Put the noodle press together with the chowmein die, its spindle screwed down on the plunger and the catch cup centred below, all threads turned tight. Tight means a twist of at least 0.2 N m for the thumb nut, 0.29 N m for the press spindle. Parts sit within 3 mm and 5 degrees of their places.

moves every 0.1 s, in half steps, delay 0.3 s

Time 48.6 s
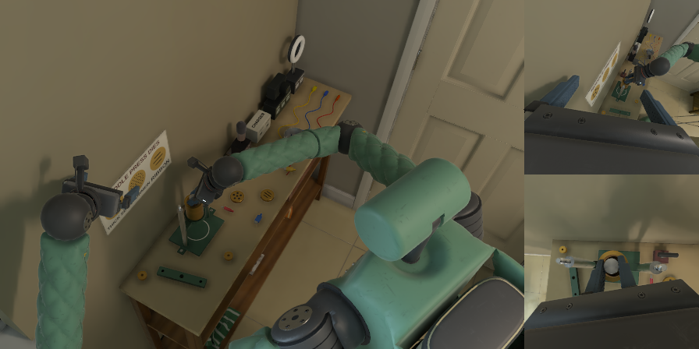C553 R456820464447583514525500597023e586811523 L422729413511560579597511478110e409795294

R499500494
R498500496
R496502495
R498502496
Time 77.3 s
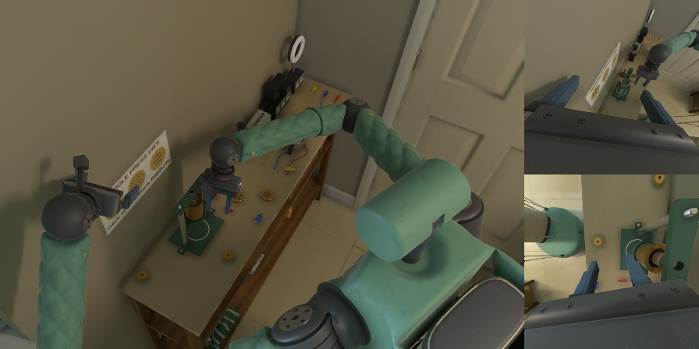C553 R477822453490597476404496526055e588794530 L422729413511560579597511478110e409796294

R519580466516480495500
R515568471515484497500
R512552479512488497500
R508532486507492498500
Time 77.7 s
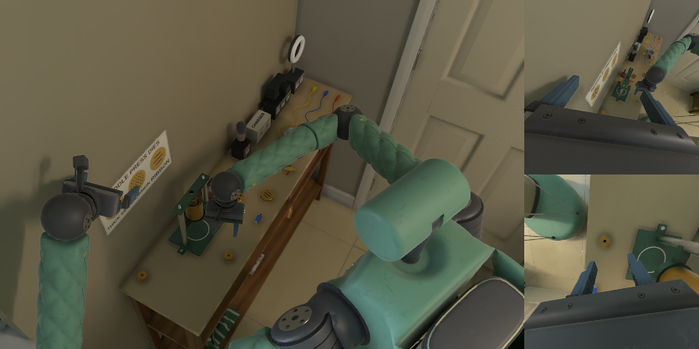C553 R482842444497599490401498510054e583798527 L422729413511560579597511478110e409796295

R507518491503496500500
R505508496502498501500
R504502498
R501500498
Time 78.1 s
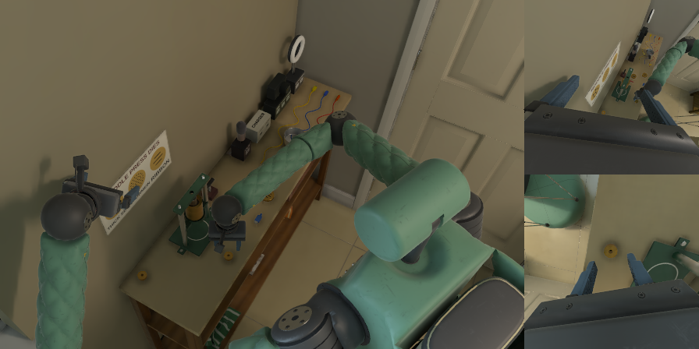C553 R484854439500600499400500500054e578802524 L422729413511560579597511478110e409795295

R501498498
hold
hold
R503510500
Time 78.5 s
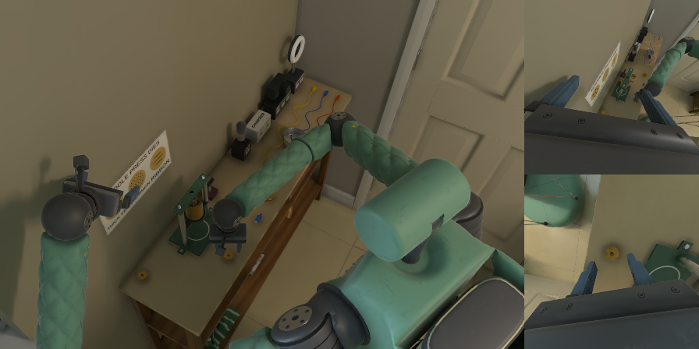C553 R485856439500600500400500499054e578802524 L422729413511560579597511478110e409795295

R503524500
R503536500501500498500
R503542500
R503536500
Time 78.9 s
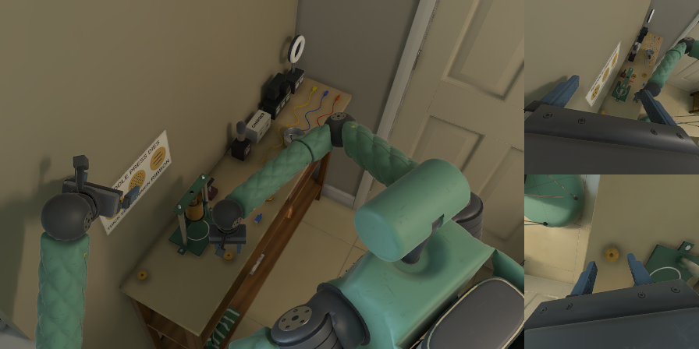C553 R484858439500600500400500499054e578803523 L422729413511560579597511478110e409795295

R503520500
R503508500
R503504500
hold
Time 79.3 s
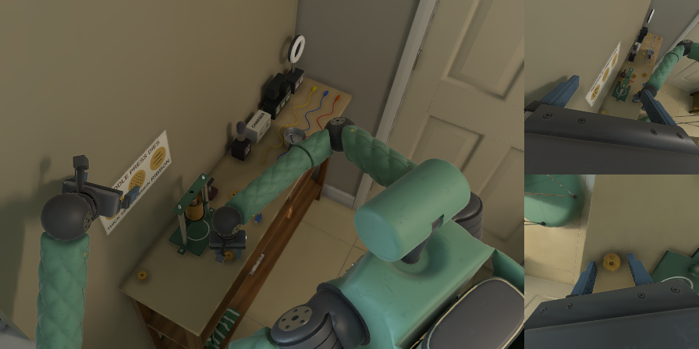C553 R485866439501600500400501499054e578807522 L422729413511560579597511478110e409796295

hold
R501496498500500500462
hold
hold
hold
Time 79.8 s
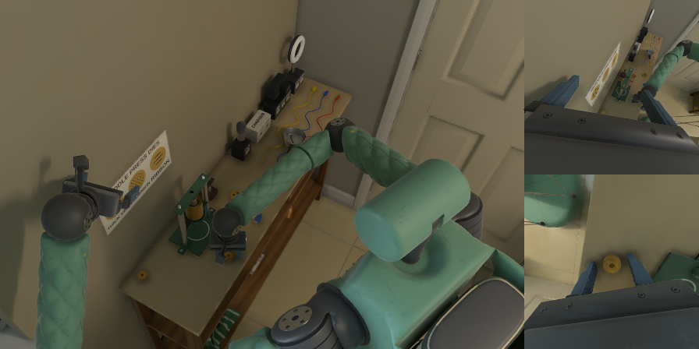C553 R485867439501600500400501499054e579807522 L422729413511560579597511478110e409795295

hold
hold
hold
hold
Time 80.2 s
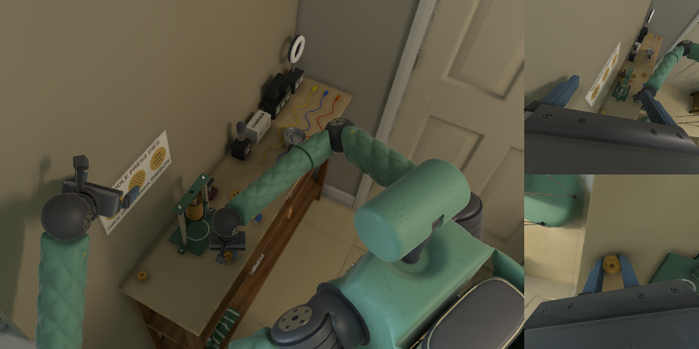C553 R484867439501600500400501499028e579807522 L422729413511560579597511478110e409795295

R503486500
R502470501
R499446502500498503500
R493428502500494500500
R482414507500488500500
R473402509500482500500
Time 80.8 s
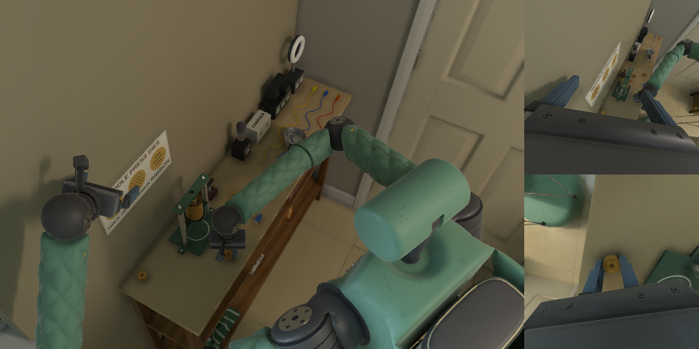C553 R484863439500600500400500499028e578806522 L422729413511560579597511478110e409795295

R470402510500480500500
R467400510500480500500
R467402510500480500500e465452496
R467402510500478500500
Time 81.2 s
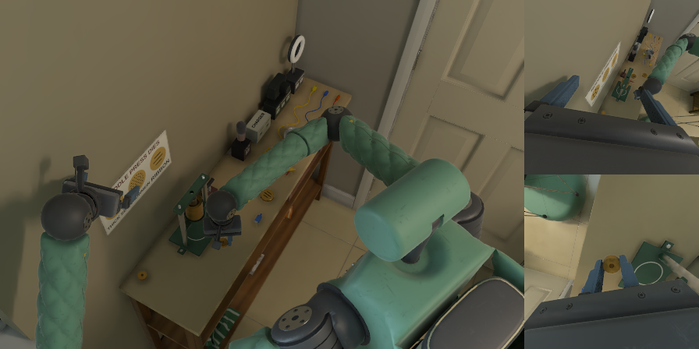C553 R480844440500600500401500488028e574796524 L422729413511560579597511478110e409796295

R464406510500478500500
R458404515500478500500
R452412516500478500500
R445418516500478500500e460432487
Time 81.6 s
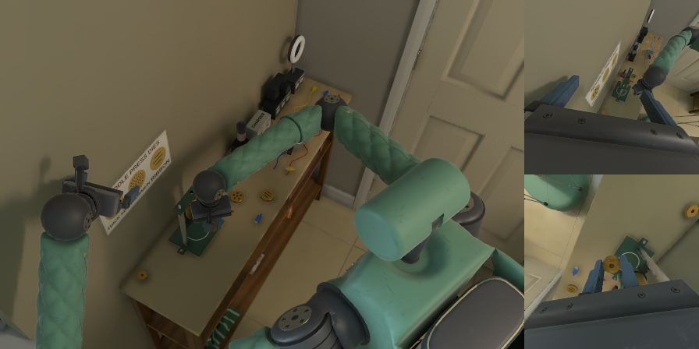C553 R472824443500600500404500473028e568784524 L422729413511560579597511478110e409795295

R441436518500482500500e458416485
R440452519502484501500e461438482
R448476518500486503500e467480480
R459490514500490503500 Le502504504
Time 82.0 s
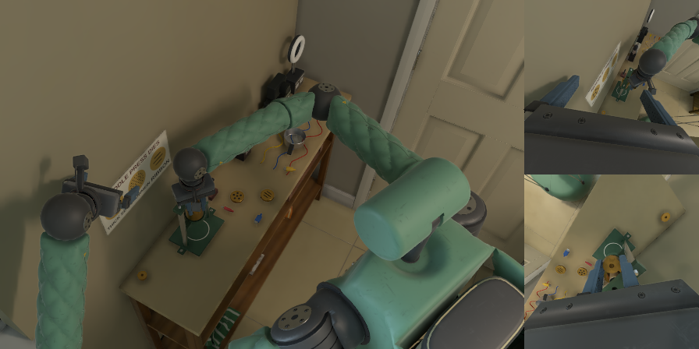C553 R460806446501600500409501458028e560770523 L422729413511560579597511479110e409795294

R479506507500494500500e478508486
R495512504e489512491
R500502503e494504495 Le501504506
R504504498
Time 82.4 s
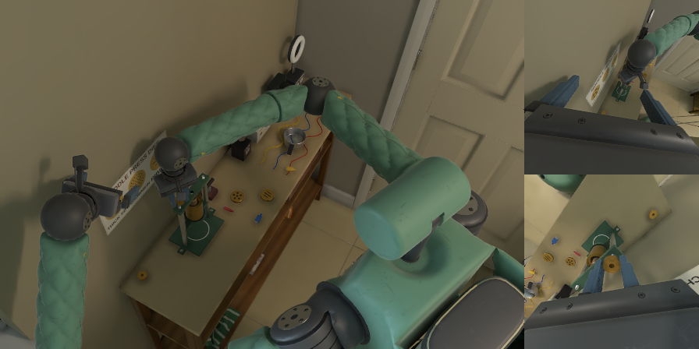C553 R450802449500600500413500450028e554761520 L422729413510560579597511479110e410795294

hold
hold
hold
hold
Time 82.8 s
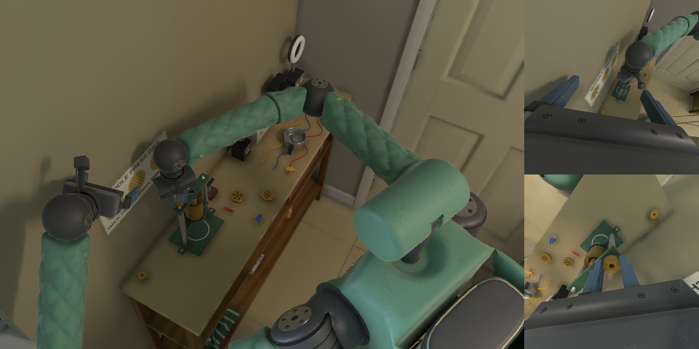C553 R449804450501600500414500449028e553762519 L422729413511560579597511478110e409796295

R504504501
R504510501500500503500
R504514501
R504512501
R503510500
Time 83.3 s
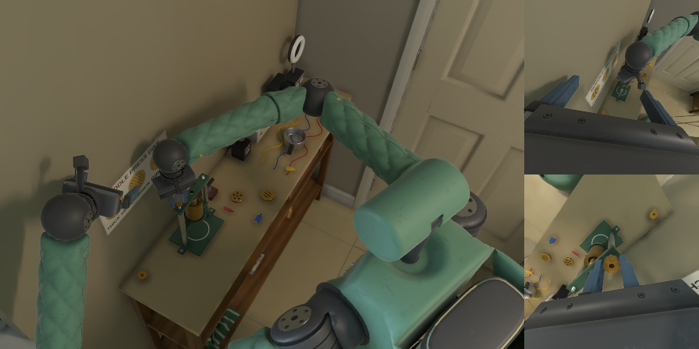C553 R449804450501600500414501449028e553762519 L422729413511560579597511478110e409795295

R503506500500508500500
R503502500500546500500
R503498500500586500500
R503498500500606500500
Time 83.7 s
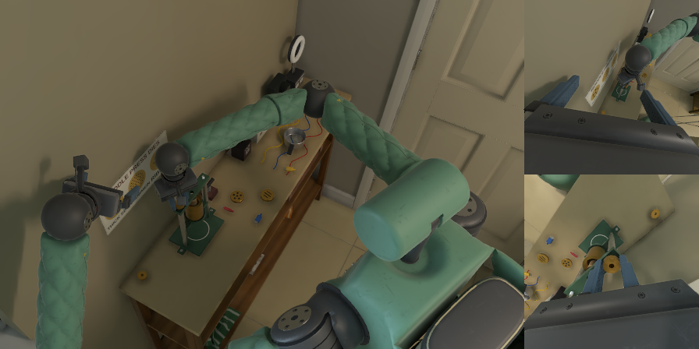C553 R449808450499600500414500449028e554764520 L422729413511560579597511478110e409795295

R503498500499610502500
R503498500499612502500
R504498501500602500500
R504498501500564500500
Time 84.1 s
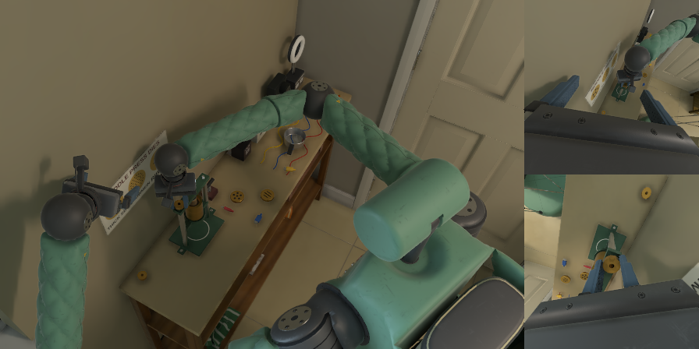C553 R449809450500600500400500500028e554766520 L422729413511560579597511478110e409795295

hold
hold
hold
R503496500500500500500
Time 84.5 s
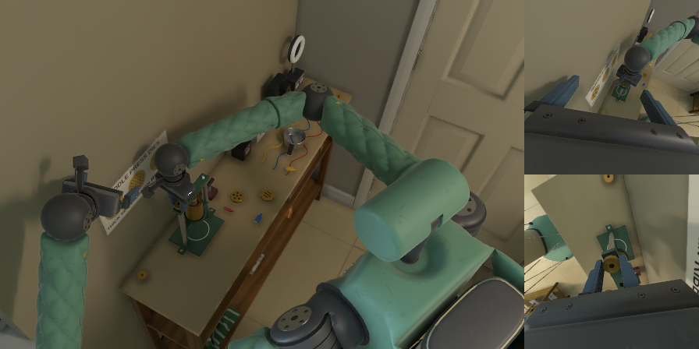C553 R449809450500600500421500561028e554767519 L422729413511560579597511478110e409795295

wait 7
R503496500500500500512
hold
hold
hold
R503498500500490500500
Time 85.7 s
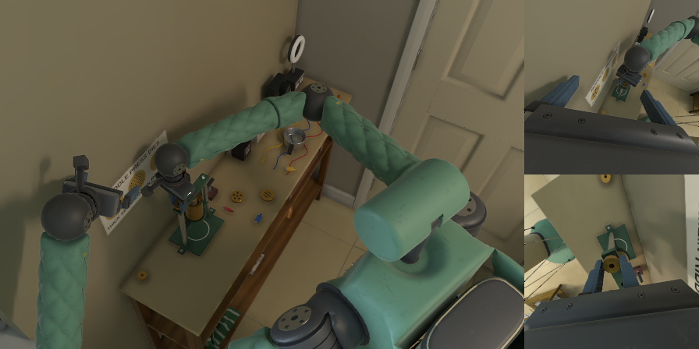C553 R449809450500600500424500565028e554767519 L422729413511560579597511478110e409795295

R504498498500456500500
R506498499499420502500
R504498501499406502500
R504498501502402501500
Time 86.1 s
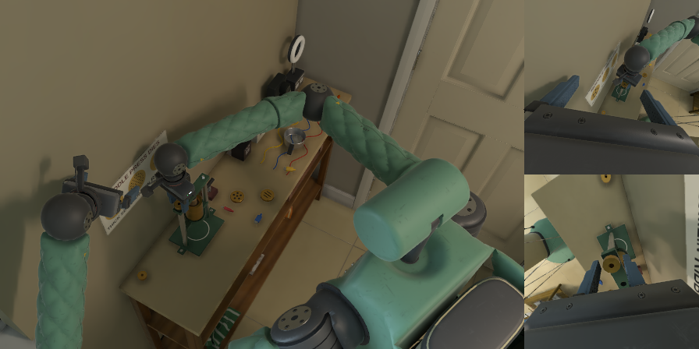C553 R449809450500600500422500563040e554767519 L422729413511560579597511478110e409795295

R503498500502402501500
R503496500500402500500
R503496500501404498500
R503496502501412498500
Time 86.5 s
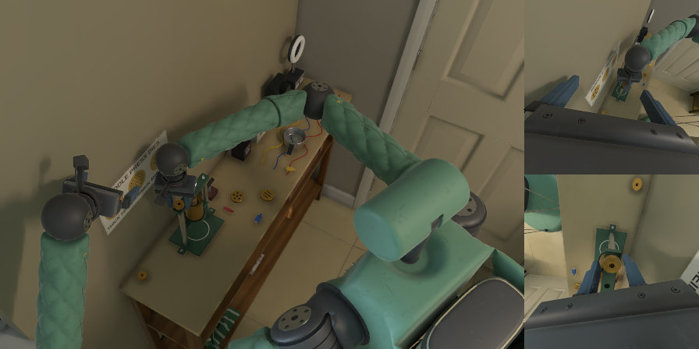C553 R449809450500600500400500503040e554765520 L422729413511560579597511478110e409795295

R503500510500448500500
R501504521
R498502529
R500498530500500500500
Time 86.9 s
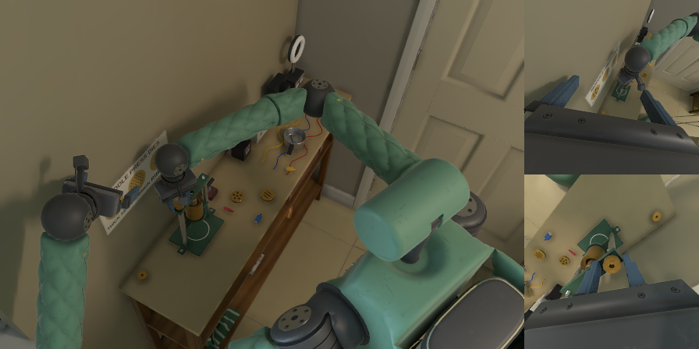C553 R449809450500600501417500444040e554763520 L422729413511560579597511478110e409795295

R512498530
R524498528
R534498521
R534496511
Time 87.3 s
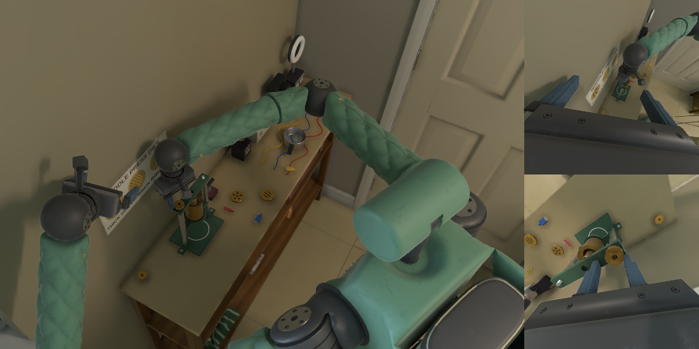C553 R447810455499600500427500432041e556764521 L421729412511560579597511479110e409795295

R531496496
R528496484
R527498475
R525498474
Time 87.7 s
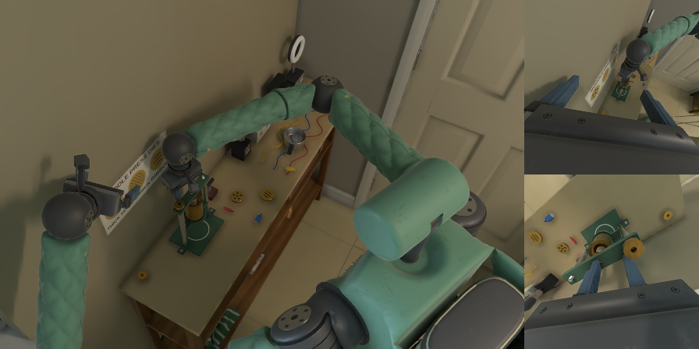C553 R452810460499600500427500432040e562764525 L422729413511560579597511478110e409795295

R520498470
R510498467
R496498469
R485496473
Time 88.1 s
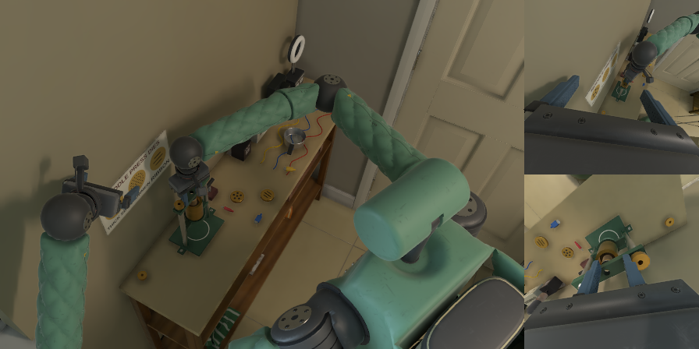C553 R458810457500600501427500432040e564764526 L422729413511560579597511478110e409796295

R477496480
R474496488
R470496502
R472498516
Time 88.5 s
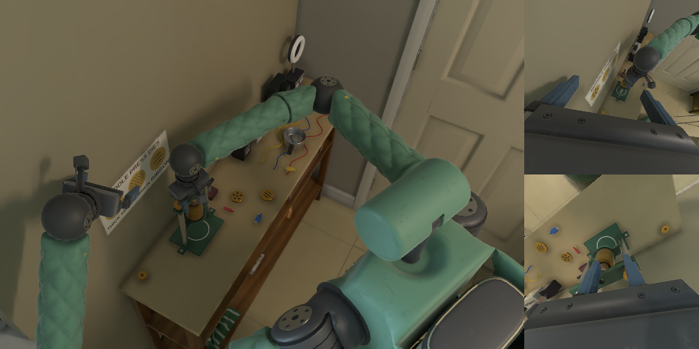C553 R458810450500600500427500432040e560764523 L422729413511560579597511478110e409796295

R478498526
R483496525
R493496515
hold
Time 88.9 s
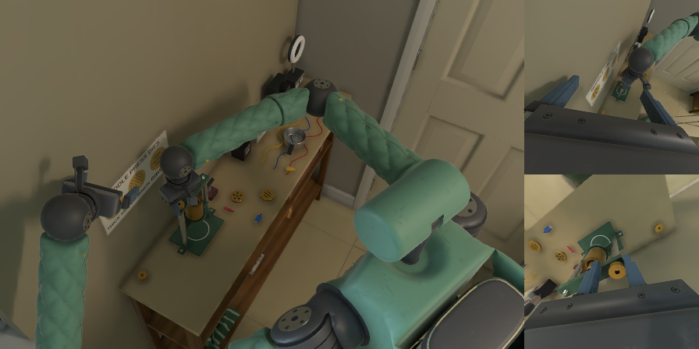C553 R451810450500600500427500432040e556764521 L422729413511560579597511478110e409796295

R504496501
hold
R503496502
R501496516
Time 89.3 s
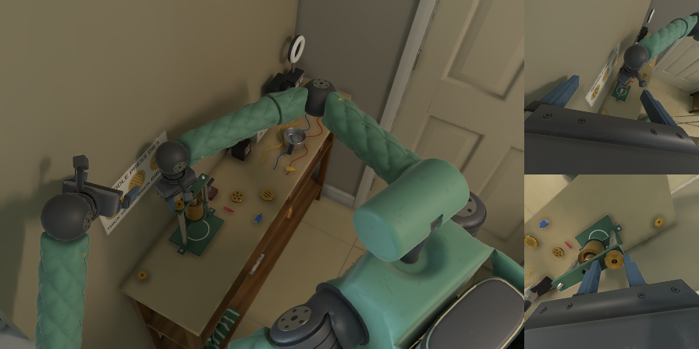C553 R449810453500600500427500432041e555764521 L422729413511560579597511478110e409795295

R500496526
R510496533
R525496530
R534496521
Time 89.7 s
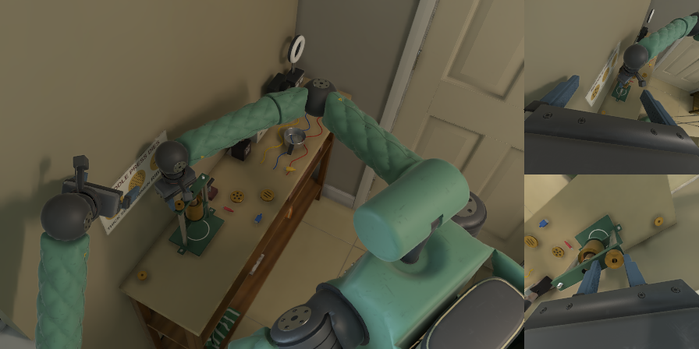C553 R448810453500600500427500432041e555764521 L422729413511560579597511478110e409795295

R535496510
R533496493
R532496482
R527496475
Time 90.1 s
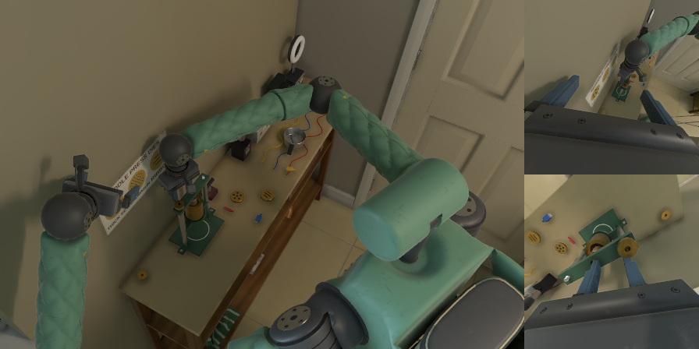C553 R451810460499600500426500432040e561763524 L422729413511560579597511478110e409795295

R525496471
R519496472
R510496467
R494496468
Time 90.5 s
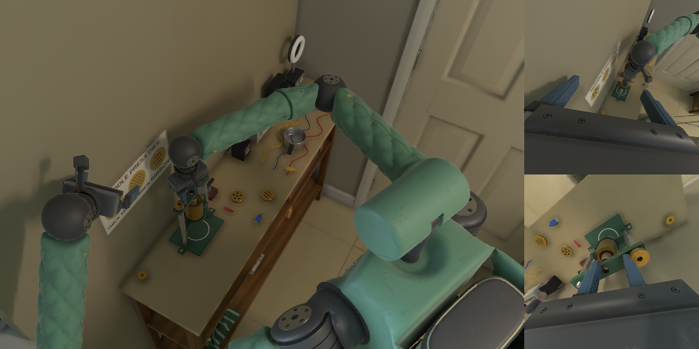C553 R457810458500600501427500432040e563764525 L422729413511560579597511478110e409796295

R484496472
R476496479
R473496489
R472496504
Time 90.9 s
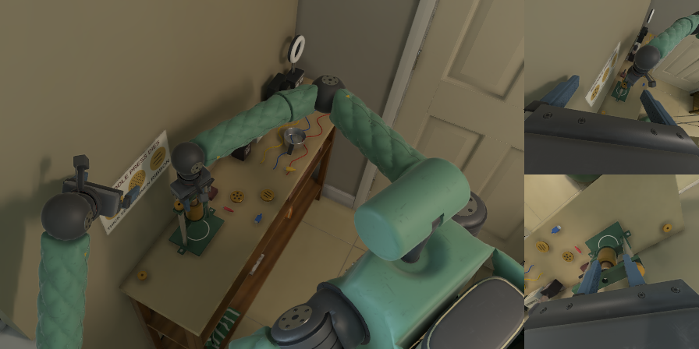C553 R459810452500600501427500432040e561764524 L422729413511560579597511478110e409796295

R474498518
R478496526
R482496527
R490496530
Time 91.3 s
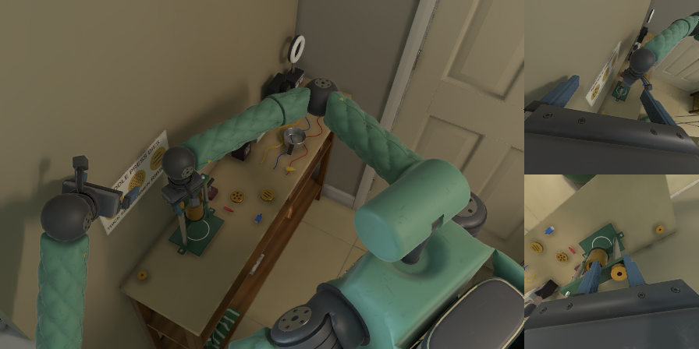C553 R453810449500600500427500432040e556764521 L422729413511560579597511479110e409796295

R498496532
R513496533
R526496528
R534496519
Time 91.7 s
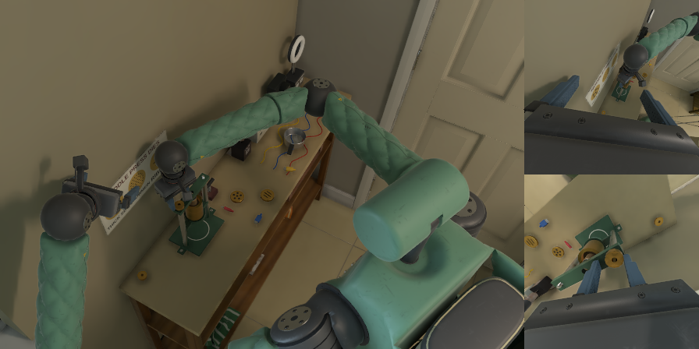C553 R448810454500600500427500432041e555763521 L422729413511560579597511478110e409795295

R530496513
R515496509
R494496508
R465498480
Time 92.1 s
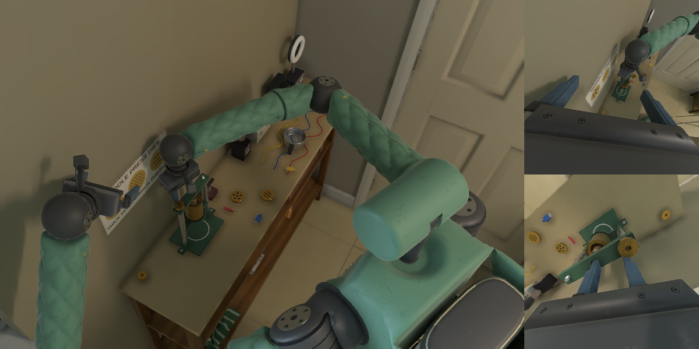C553 R451810460499600500426500432040e561763524 L422729413511560579597511478110e409795295

R450498456
R467498464
R493496487
R504496501
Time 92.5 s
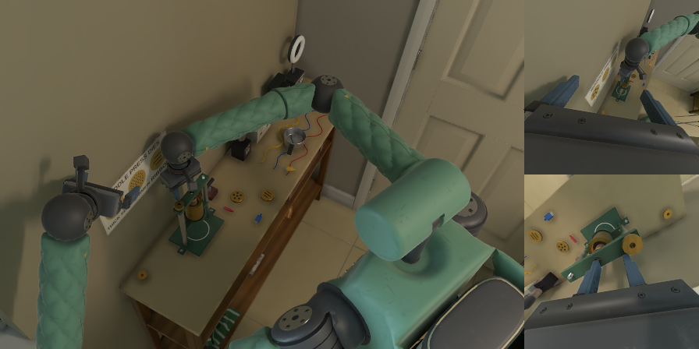C553 R450810460500600500427500432040e559763523 L422729413510560579597511479110e409796294

R506496502
hold
hold
hold
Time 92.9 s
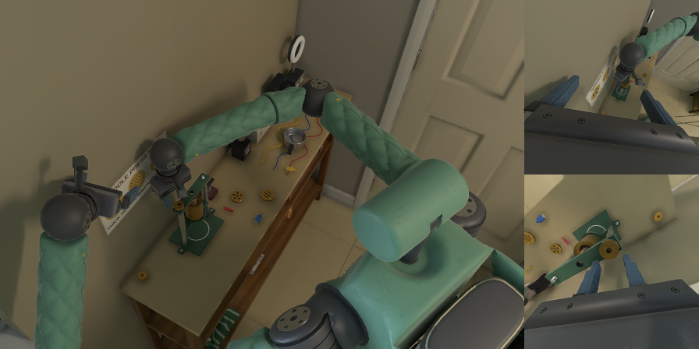C553 R445810455500600500427500432040e554763520 L422729413511560579597511478110e409795295

R502498497
hold
R503496500
hold
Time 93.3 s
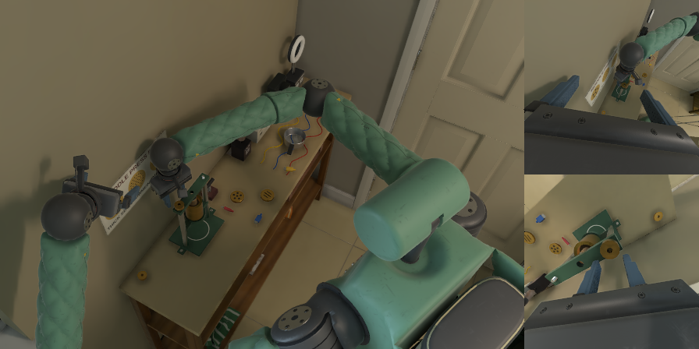C553 R445810455500600500427500432040e554763520 L422729413511560579597511478110e409796295

hold
R514498485
R527498465500500500477
R530496465
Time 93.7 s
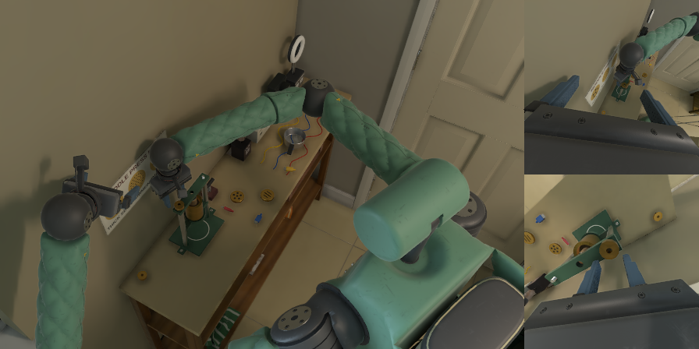C553 R445810455500600500427500432040e554763520 L422729413511560579597511478110e409795295

R516496482
hold
hold
R506496495500524500500
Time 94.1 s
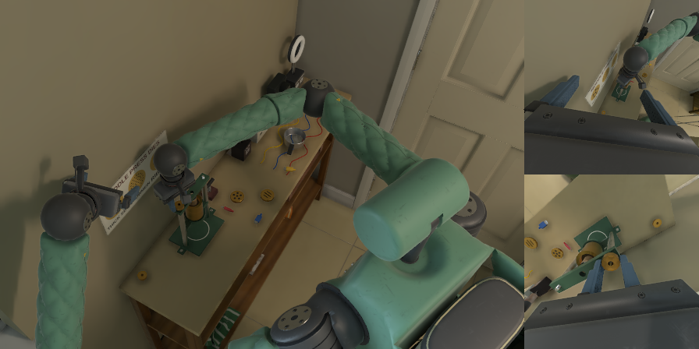C553 R448810451500600500427500432027e554763520 L422729413511560579597511478110e409795295

R506496495498562499500e491518493
R506496495497588500500e489520491
R505496494499596502500e489518491
R505496494499596502500e489516491
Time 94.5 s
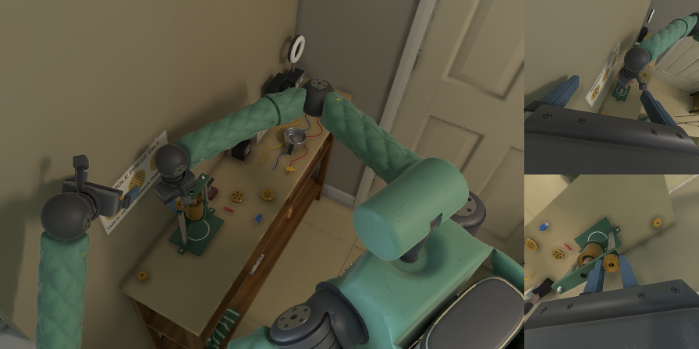C553 R448810451500600501423500437027e554763520 L422729413511560579597511478110e409795295

R505496494499594502500e492516494
R503496492499596502500e495522494
R503496492499598502500e495522494
R502496494499598502500e491514493
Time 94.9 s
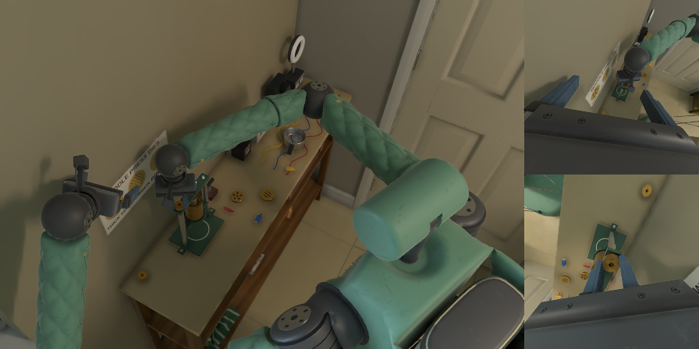C553 R449810451500600501400500499027e554765520 L422729413511560579597511478110e409796295

R503496500500472500500
hold
hold
hold
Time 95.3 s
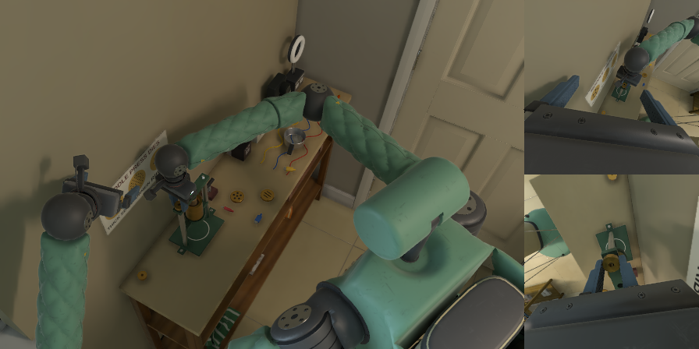C553 R449810451501600501421500562027e554767519 L422729413511560579597511478110e409796295

hold
R503496500500508500500
R503496500500520500500
hold
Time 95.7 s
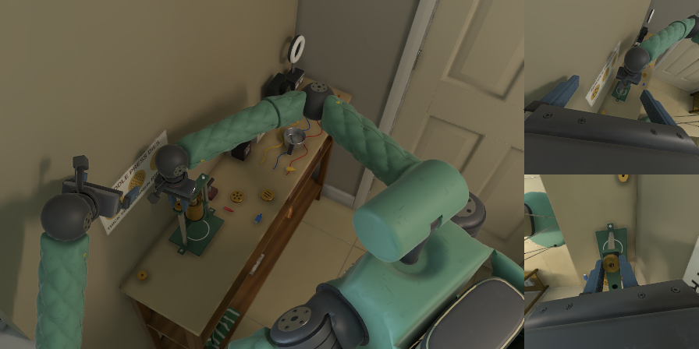C553 R449810450500600501408500539026e554766520 L422729413511560579597511478110e409796295

R503496500500510500500
hold
hold
hold
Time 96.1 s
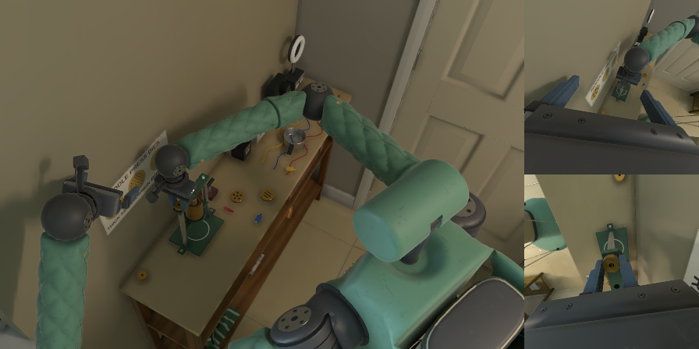C553 R449810450501600501411500545026e554767519 L422729413511560579597511478110e409796295

R504496501
R506494502
hold
hold
hold
R506494502500504500518
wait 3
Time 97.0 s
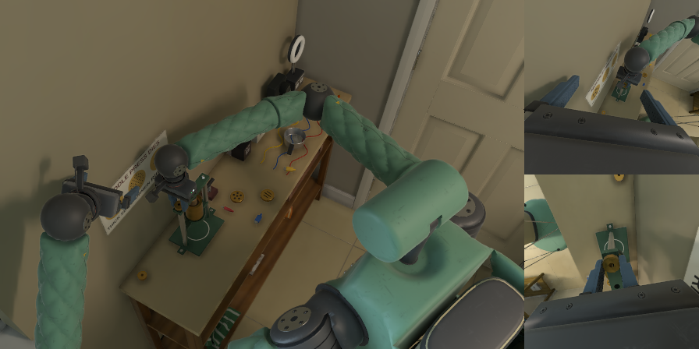C553 R449810450500600501411500545026e554767520 L422729413511560579597511478110e409796295

hold
hold
hold
hold
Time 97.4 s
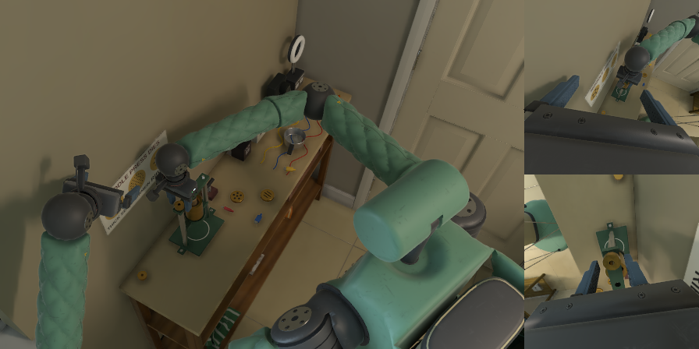C553 R450809451501600501412500547044e554766520 L422729413511560579597511478110e409796295

hold
hold
R503498500502534501500
R503498500502568501500
R503496500499580502500e493522492
